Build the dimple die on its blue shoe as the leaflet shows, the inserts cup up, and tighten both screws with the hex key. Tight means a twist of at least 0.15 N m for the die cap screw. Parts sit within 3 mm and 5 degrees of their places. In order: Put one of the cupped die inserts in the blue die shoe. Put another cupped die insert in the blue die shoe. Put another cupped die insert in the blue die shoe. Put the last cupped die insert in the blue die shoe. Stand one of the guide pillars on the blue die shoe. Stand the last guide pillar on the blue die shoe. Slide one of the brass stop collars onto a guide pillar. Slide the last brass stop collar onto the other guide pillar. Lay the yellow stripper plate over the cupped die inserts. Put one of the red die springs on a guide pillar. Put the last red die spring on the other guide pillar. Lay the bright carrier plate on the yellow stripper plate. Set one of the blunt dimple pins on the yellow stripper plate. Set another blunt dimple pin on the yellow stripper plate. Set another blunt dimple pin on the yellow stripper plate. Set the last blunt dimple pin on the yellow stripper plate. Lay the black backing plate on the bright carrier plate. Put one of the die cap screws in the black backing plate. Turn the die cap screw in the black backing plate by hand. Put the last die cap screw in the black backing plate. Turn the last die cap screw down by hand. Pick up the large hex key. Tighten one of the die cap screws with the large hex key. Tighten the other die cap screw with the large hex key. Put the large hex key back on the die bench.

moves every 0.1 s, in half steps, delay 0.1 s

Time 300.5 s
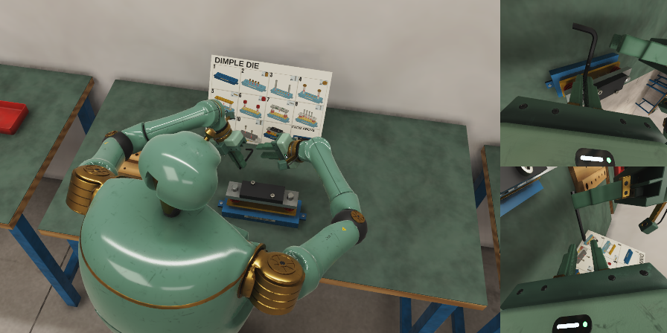C552 R512802501423551540456414525026e567763408 L499804488544586475576450459006e407771482

hold
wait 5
R483508506
R466518514
R459522519
R466518516498502498500
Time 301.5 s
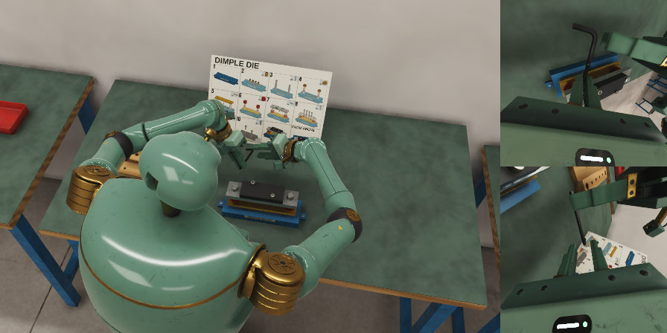C552 R507805503423551539456414525026e562764411 L499804488544586475576450459006e407771482

R481512508
R494504501500500500500
R500500500
R500498500500500500474
hold
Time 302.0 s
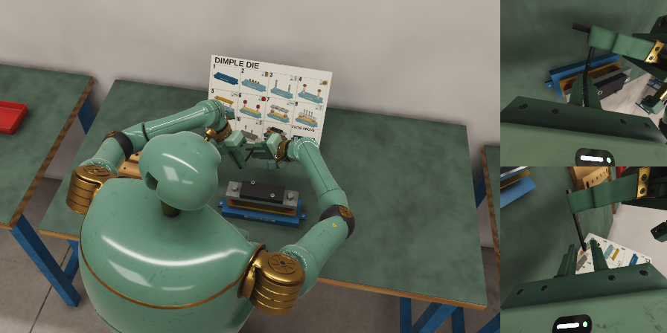C552 R504806505424551539456414526012e560765413 L499804488544586475576450459006e407771482

hold
hold
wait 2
L500500500500502500518
hold
L500498498
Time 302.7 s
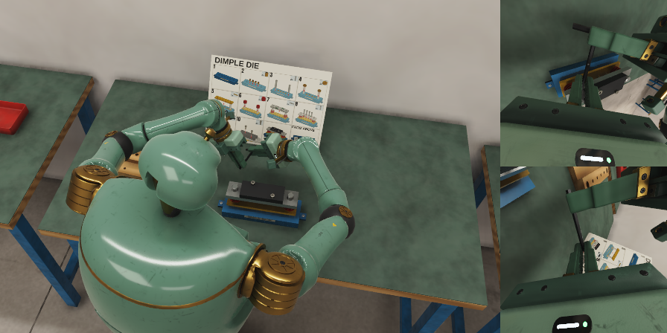C552 R504806505424551539455414526005e560765413 L499804488544586475575450458024e407771482

hold
L494488501
L483468508
L477456511
L479458510
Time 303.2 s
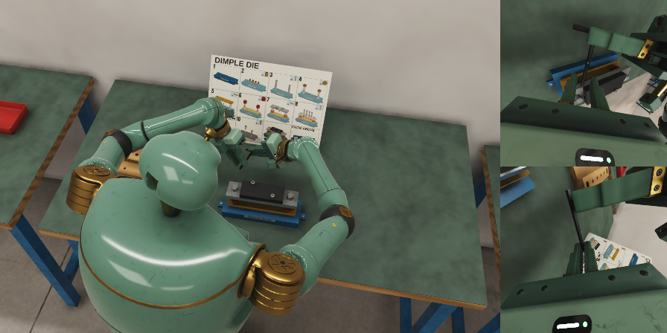C552 R504806505424551539456414526005e560765413 L497800489544586475575450458024e404768484

L485470506
hold
L498496500500500500500
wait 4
L500500498
hold
L500500498
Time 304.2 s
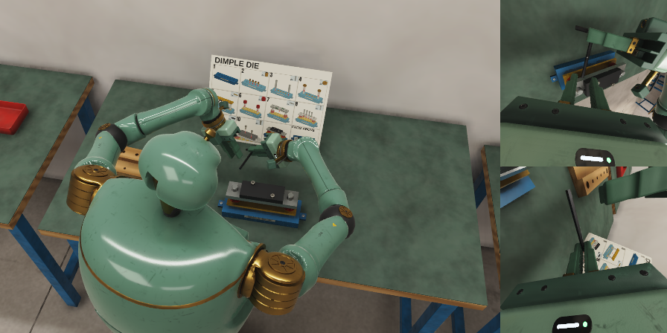C552 R504806505424551539455414526005e560765413 L495795491544586475575450458024e403766485

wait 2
R505492476495492487500e522472499 L480500498
R511484453489484475500 L460500497
R519480442486482468500 L446498498
R519482440486480466500 L444498500
R521480440486480464500 L454498501
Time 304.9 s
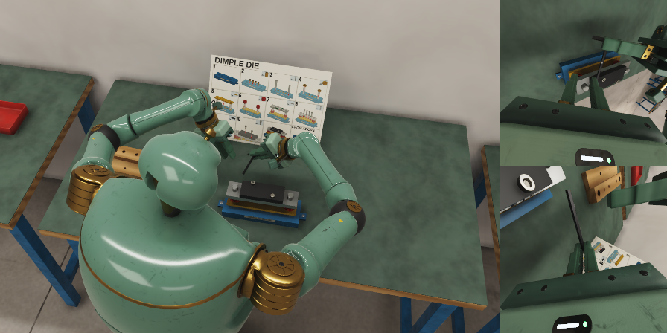C552 R507804495431567528439425526005e568754412 L486795490544586475575450458024e393765483

R521480440486480464500 L468500498
R521480440488480464500 L484500498
R521480440488480464500
R523478442490480465500
R523478442490480463500
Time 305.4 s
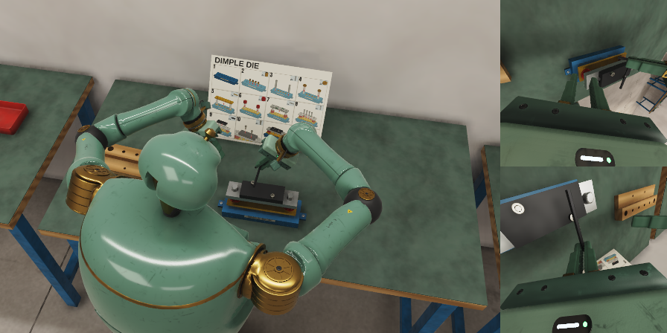C552 R514798479455589509413454519005e573738411 L481795491544586475575450458024e389764482

R523478442492480463500
R525476442494480463500
R525476444496480463500
R522478446496480461500
R522490448498482464500
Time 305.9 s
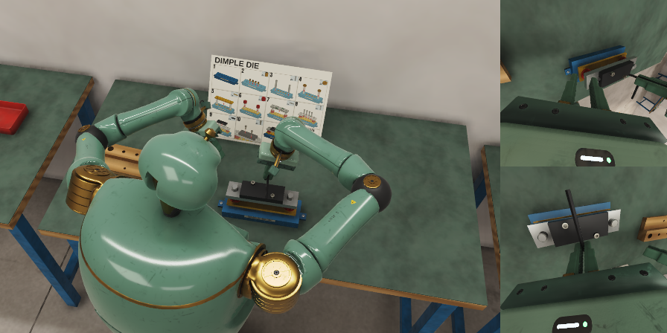C552 R519792466483598500402483505005e574724410 L481795491544586475575450458024e389764482

R521506454498484468500
R513524471498490480500
R505534489
R500524496
R500508498
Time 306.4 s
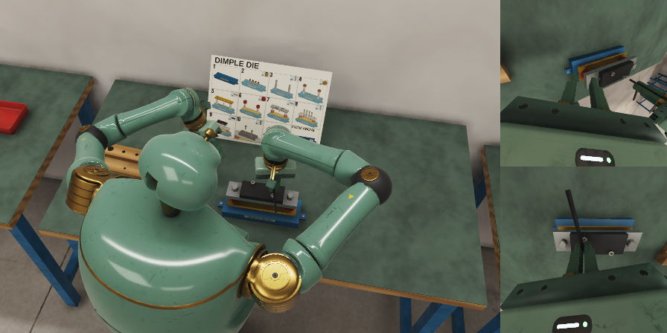C552 R523797459502600499400501495005e573722411 L481795491544586475575450458024e389764482

R500500498500498500500
hold
hold
R500498500500458500500
R500498500500416500500
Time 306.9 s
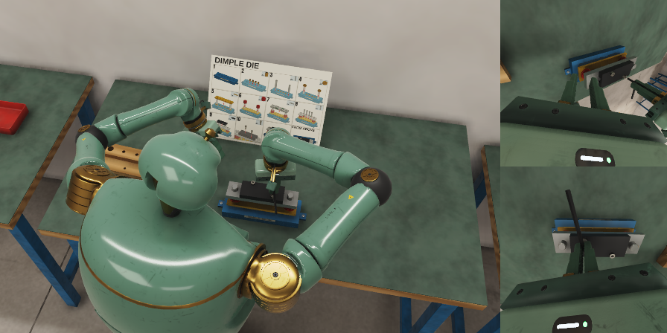C552 R523797458502600498401501483005e573723411 L481795491544586475575450458024e389764482

R500500500500398500500
R500500498500398500500
R500500498500398500500
R500498498500396498500
R500500500500396498500
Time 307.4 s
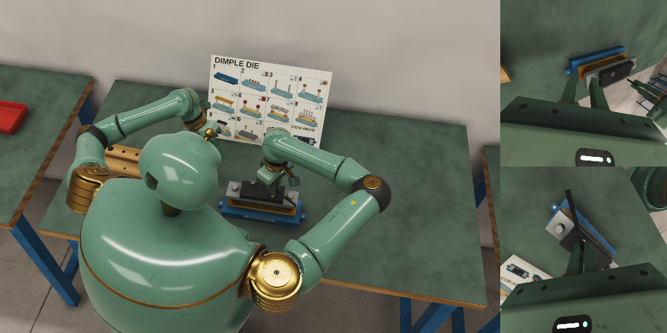C552 R523797458502600498455499410005e575731410 L481795491544586475575450458024e389764482

R498500500500396500500
R498500498500396500500
R500498498500396500500
R500500498500398500500
R500500498500398500500
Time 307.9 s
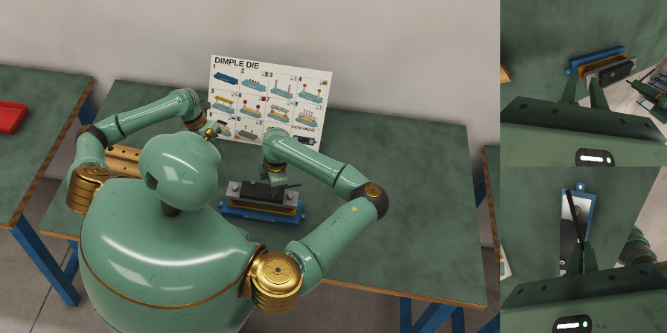C552 R523797458502600498547498412005e575738410 L481795491544586475575450458024e389764482

R500500500500396500500
R500498500500396500500
R500498498500398500500
R500500498500396500500
R500500498500396500500
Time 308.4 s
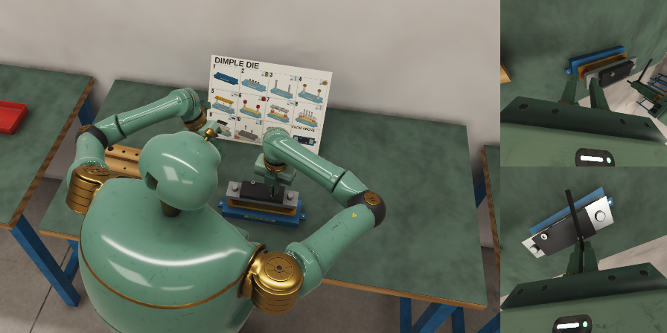C552 R523797458502600498597498477005e574745409 L481795491544586475575450458024e389764482

R500500498500396500500e492536497
R500498500500396500500
R500500500500396500500
R500500498500398500500 L498498500
R500500498500404500500
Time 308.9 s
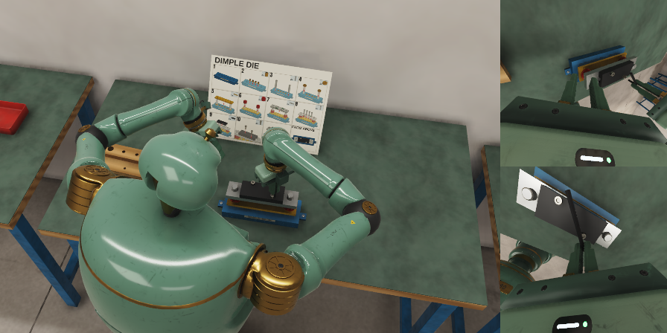C552 R523797459502600498575500567005e572753408 L481795491544586475575450458024e389764482

R500500498500438500500
hold
hold
R500498500
R500498500500500500500
hold
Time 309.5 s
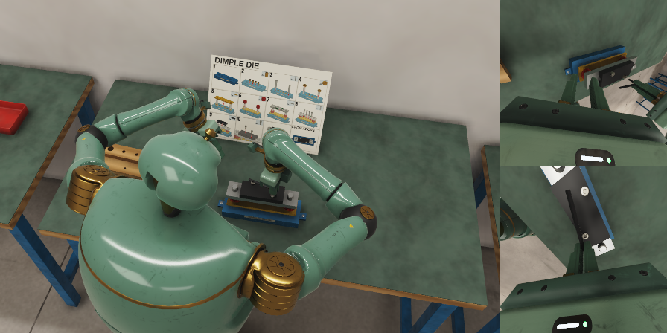C552 R523797459502600499546500589005e571755408 L481795491544586475575450458024e389764482

hold
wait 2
R491502507500498500500
R486508515
R488510513
R495510506502500500500
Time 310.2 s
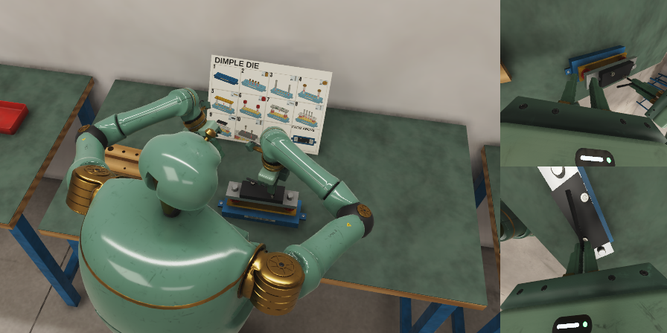C552 R521799461502600498545501589005e569756410 L480795491544586475575450458024e389764482

R498508500
R500508498
hold
hold
hold
hold
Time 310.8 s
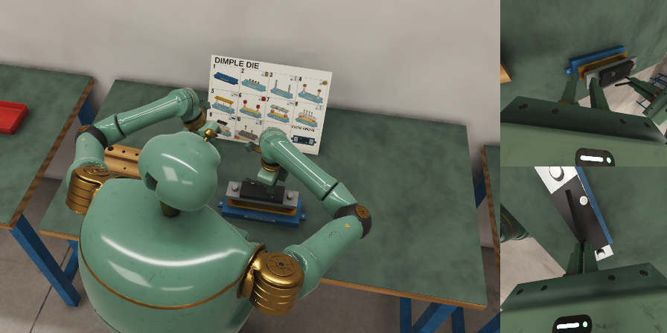C552 R521799461502600499545500589005e569757409 L480795491544586475575450458024e389764482

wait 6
R500508498500506502500e496512496
R502508500500542502500e500502498
R502508502500582500500e506486501
R504508502500604500500e510478503
R506506503500608500500e510476501
R506506501500608500500
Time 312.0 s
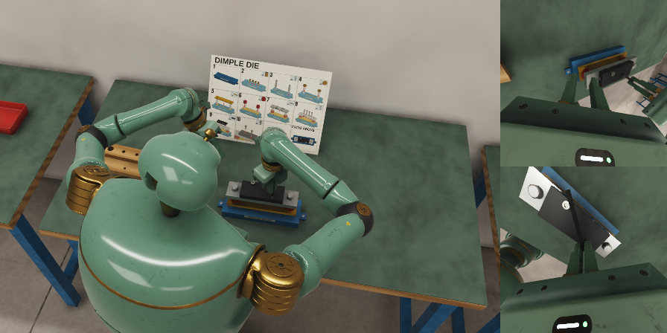C552 R521799461502600499587499550005e570753410 L481795491544586475575450458024e389764482

R506506499500608500500
R506506499500608500500
R506506497498608500500
R506506497498608500500
R506506497500610500500
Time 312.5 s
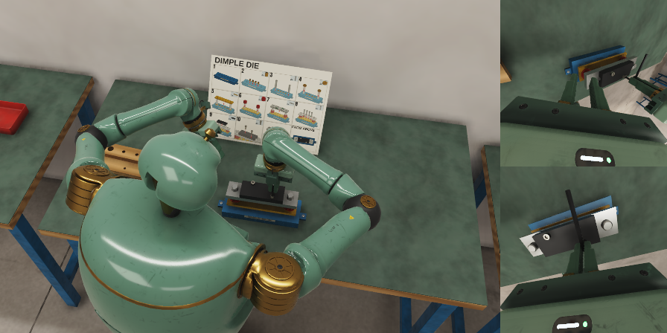C552 R523799461501600499585498447005e573745410 L481795491544586475575450458024e389764482

R507506495500608500500
R505506494498608500500
R503506494498608500500e502480502
R501506494498608498500
R501506492500608498500
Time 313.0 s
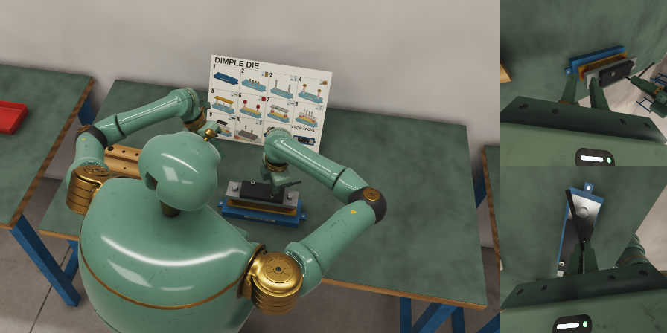C552 R524799460501600499513499401005e574738410 L481795491544586475575450458024e389764482

R501506492500608500500 L500500500
R501506494498608500500
R499506494498604500500
R498506496498582500500
R500506498498556500500
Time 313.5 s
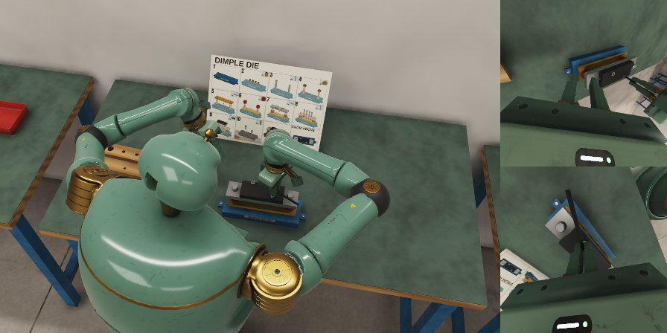C552 R523799459502600499424501435005e574731410 L480795490544586475575450458024e389764482

R500506498498544500500
R498506498500542500500
R498506498500542500500
R498506498500540500500
R498506498500540500500
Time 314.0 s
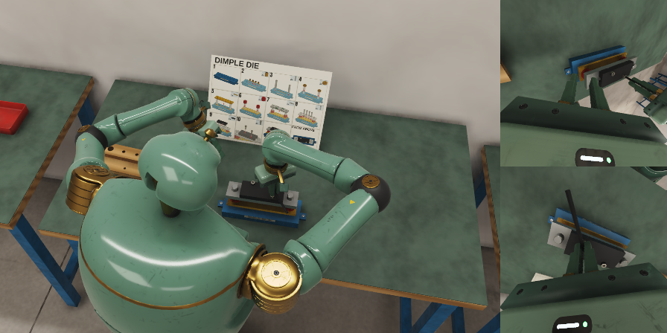C552 R523799459501600499407501465005e574728411 L481795490544586475575450458024e389764482

R500506498500540500500
R500506498498542500500
R500506498498538500500
R500506498500524500500
R500506498500510500500
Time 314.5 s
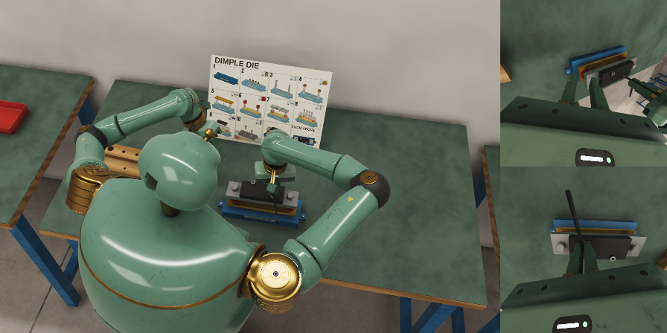C552 R523799459501600498400501498005e573725411 L480795491544586475575450458024e389764482

hold
hold
R500494498
R500484498
R500484500
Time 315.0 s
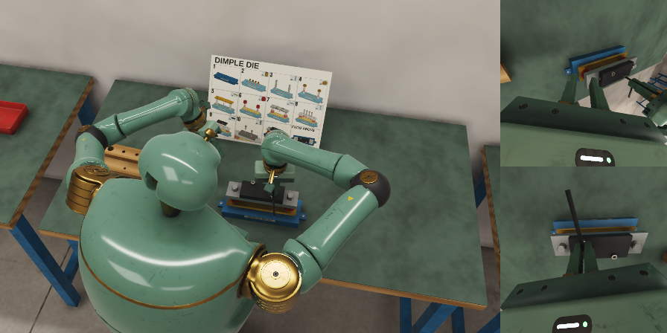C552 R523799459501600499400501500005e573724411 L481795491544586475575450458024e389764482

R500492498
hold
hold
R500498500500462500500
R500498500500422500500
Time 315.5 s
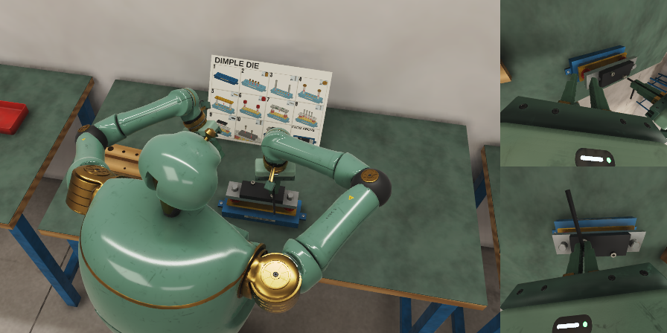C552 R523797458501600498400501497005e573724411 L481795491544586475575450458024e389764482

R500500498500406500500
R500500498500406500500
R500500498500406500500e504534496
R500500500500412500500
R500500500500444500500
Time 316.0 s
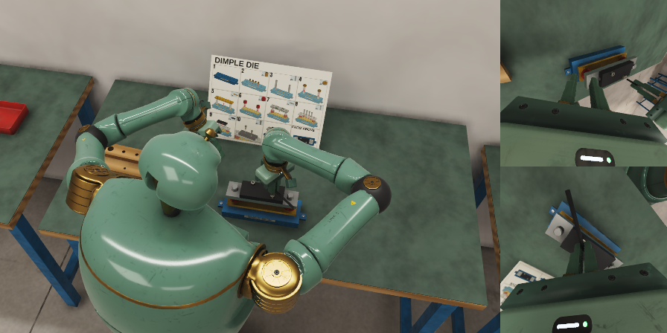C552 R523797458501600498436499423005e575732410 L481795491544586475575450458024e389764482

hold
hold
R498500498500500500500
hold
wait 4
R502500500500486500500
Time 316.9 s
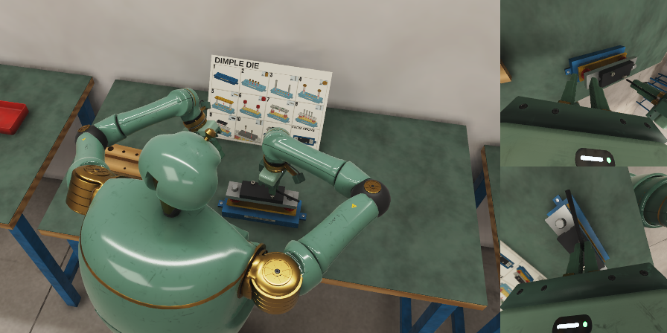C552 R523797458501600498450499414005e575733410 L481795491544586475575450458024e389764482

R502500502500472500500
R502502504500466500500
R504502504502466498500
R504502504502466498500
R502502502500468500500
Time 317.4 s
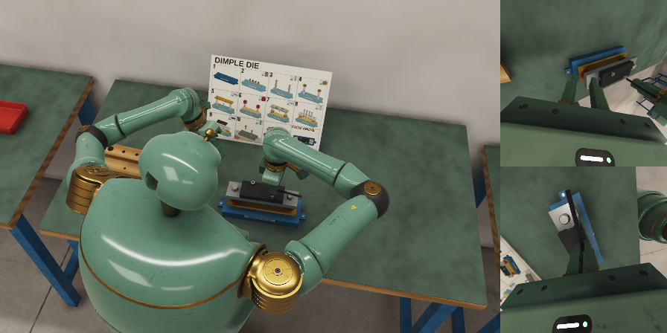C552 R523798460502600499476499403005e575735410 L481795491544586475575450458024e389764482

R502504502500474500500
R502508500500484500500
R500510500
R500510500500498500500
hold
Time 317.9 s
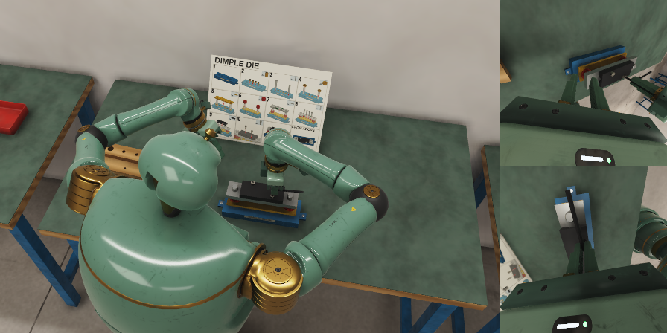C552 R524800460502600498490498401005e574738410 L481795491544586475575450458024e389764482

hold
hold
R500500498500516500500
R498500498500532500500
R498500496500538500500
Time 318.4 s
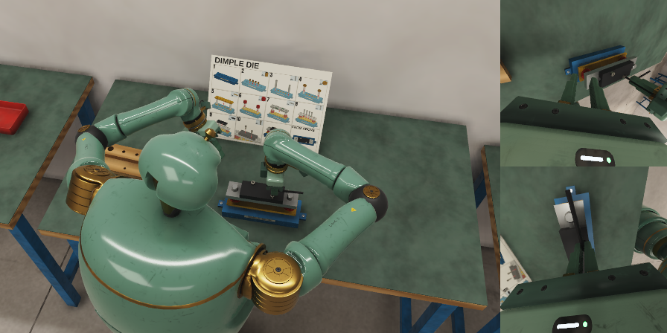C552 R524800460502600498482499402005e574737410 L481795491544586475575450458024e389764482

R498500496500538500500
R498500498500538500500
R498500498500538500500
R498500498500540500500
R498500498502538500500
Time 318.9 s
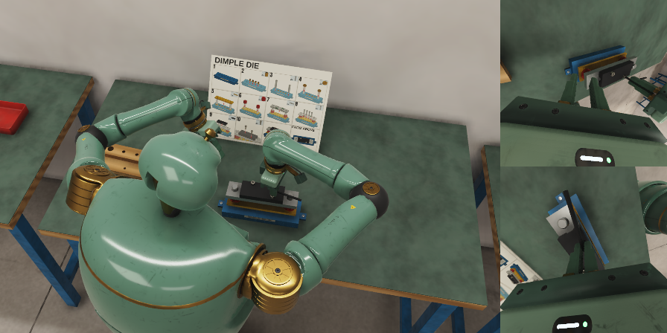C552 R524800459502600498451499413006e574734411 L481795491544586475575450458024e389764482

R498500498502526500500
hold
hold
R500500498500512500500
R498500498500522500500
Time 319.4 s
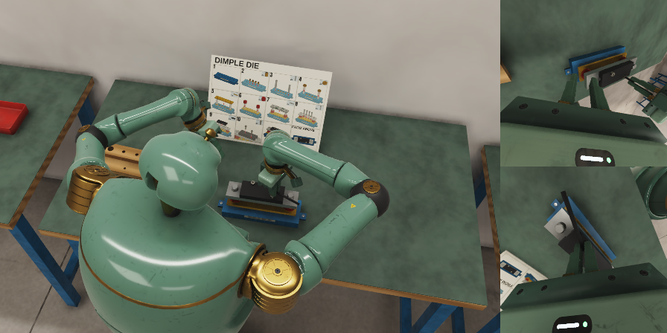C552 R524800459502600498439500421006e574733410 L481795491544586475575450458024e389764482

R498500498500526500500
R498500498502524500500
R498500498502518500500
hold
hold
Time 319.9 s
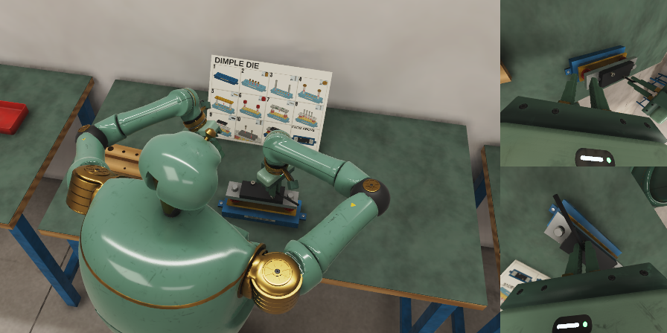C552 R523800459501600498427500432008e574732410 L481795491544586475575450458024e389764482

R500500498500490500500
R500500500500480500500
R500500500500474498500
R502500498500472498500
R502500498500476500500
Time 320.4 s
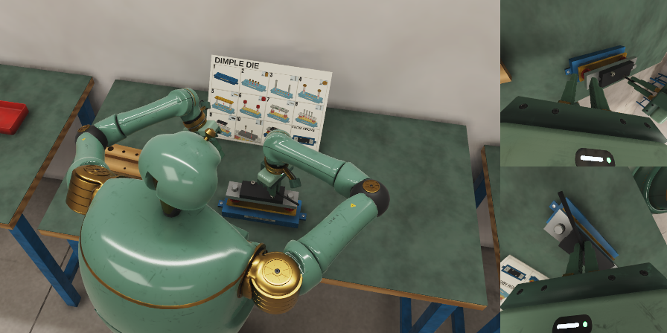C552 R523800459501600498440499420006e574734410 L481795491544586475575450458024e389764482

R502498500500480500500
R502488500500486498500
R500480498
R500482498
hold
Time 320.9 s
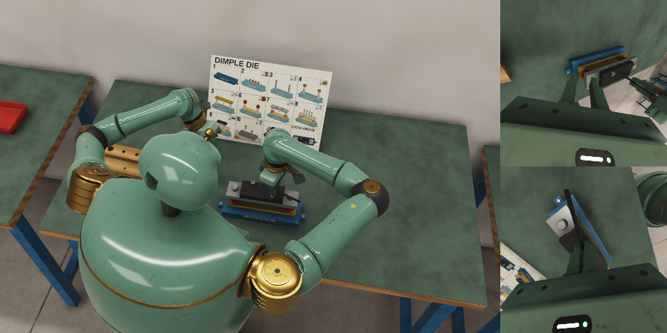C552 R524798459502600498448500414006e574732410 L481795491544586475575450458024e389764482

hold
R500500500
hold
hold
R491484507 L502512516
R480470516500498500500 L504528535
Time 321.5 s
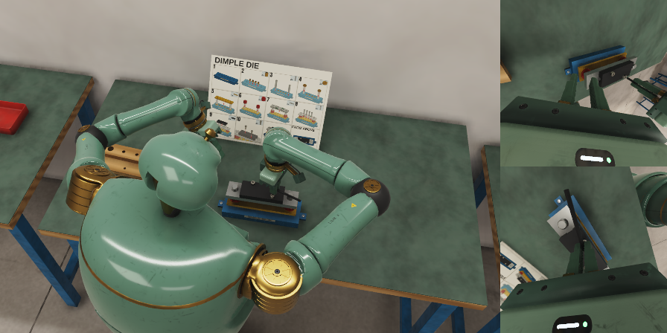C552 R523797460502600498448499414005e574732411 L481796492544586475575450458024e390765482

R460474534500496500500 L507538547
R442488546500494500500e449504544 L507538547
R438498547502494500500 L506532539
R447504538502494500500 L503522529
R469514525 L502510514
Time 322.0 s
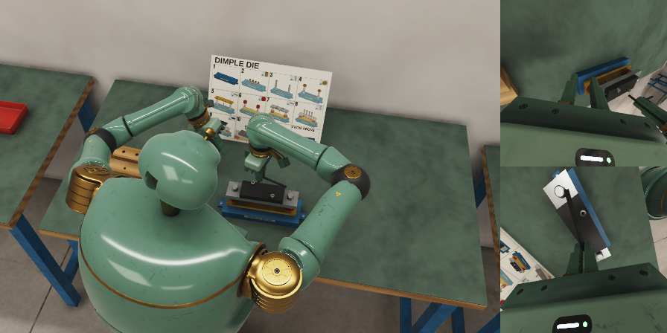C552 R510794470502600498453499412005e562731421 L483805502544586474575449458024e395768482

R487522511 L500502504
R498516502
hold
hold
hold
R500500498500456500500
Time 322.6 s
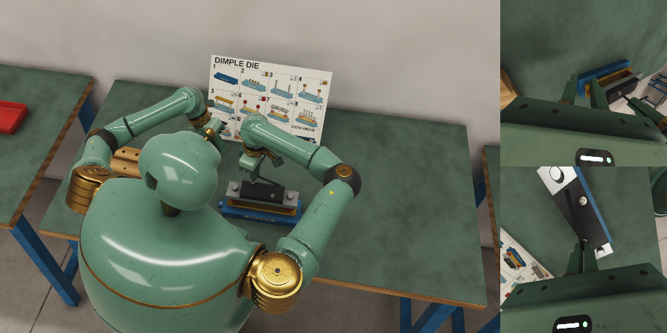C552 R509797472502600499453500412005e560734422 L483805503544586475575450458024e395768482

R500500498500412500500
R500500498500394500500
R500500500500394500500
R500500500500394500500
R500500498500394500500
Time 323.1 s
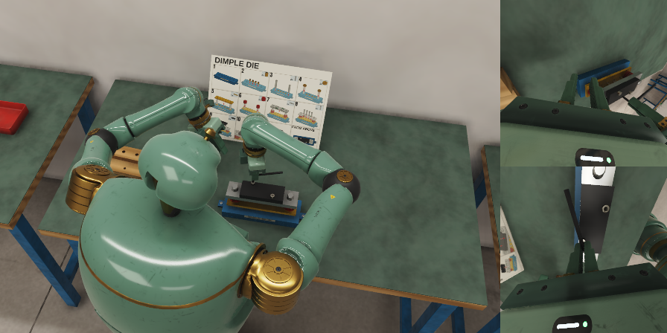C552 R509797472502600498530498405005e560741422 L483805503544586475575450458024e395768482

R500498498500394500500
R500498498500392500500e494534497
R500500498500392500500
R500500500500394500500
R500500500500394500500
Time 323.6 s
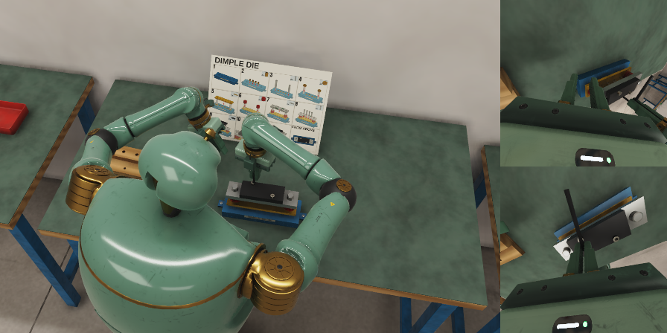C552 R509797472502600498596498472005e558749421 L483805503544586475575450458024e395768482

R500500498500392500500
R500500498500392500500e489534495
R500500498500394500500
R500500498500394500500
R500498498500400500500
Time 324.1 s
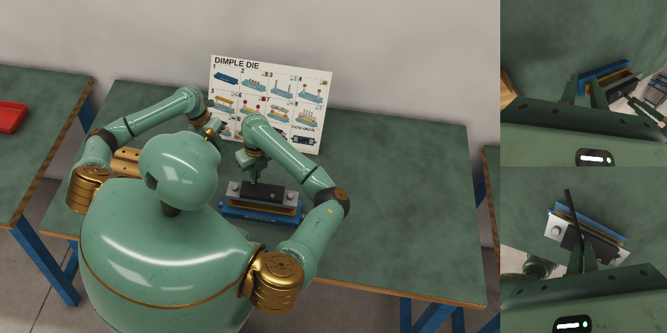C552 R509797472502600498570500572005e555757420 L483805503544586475575450458024e395768482

R498498500500438500500
R498500500500476500500
R500500500500496500500
hold
hold
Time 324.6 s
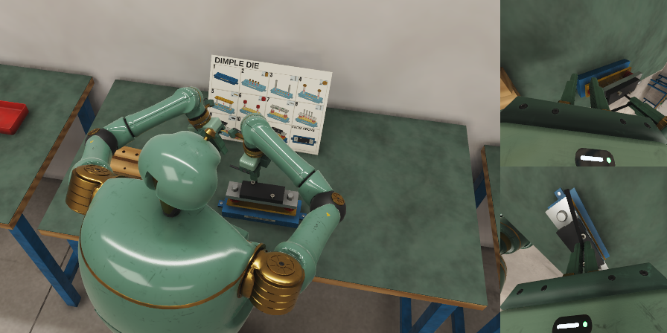C552 R509797472502600498547500588005e554759420 L483805503544586475575450458024e395768482

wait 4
R490502503
R481506508502500502500
R483510506
R494510501
R500510500e494516497
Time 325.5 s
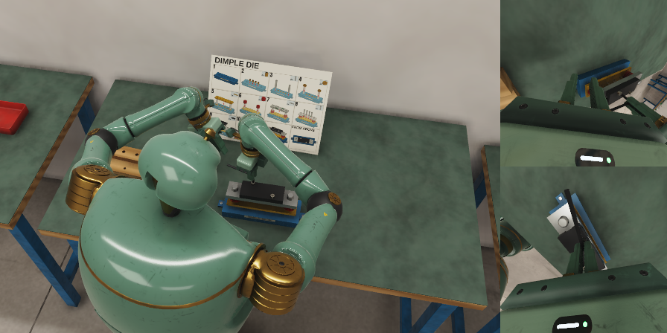C552 R506799473501600499547500588005e552760420 L482805503544586475575450458024e395768482

R500508500
hold
hold
hold
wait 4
R500506498500502500500
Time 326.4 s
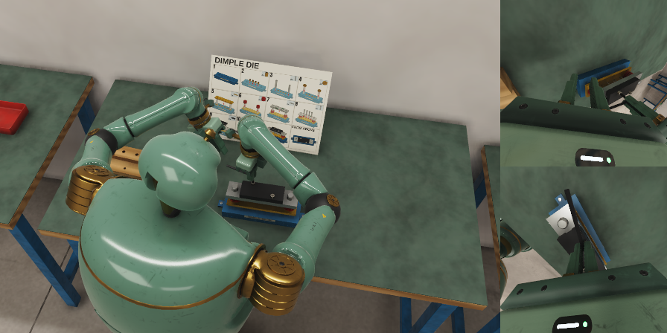C552 R506799473501600499547500588005e551761420 L483805503544586475575450458024e395768482

hold
R500506498500508500500
R502506500500544500500
R502506500500584500500
R504506502500604500500
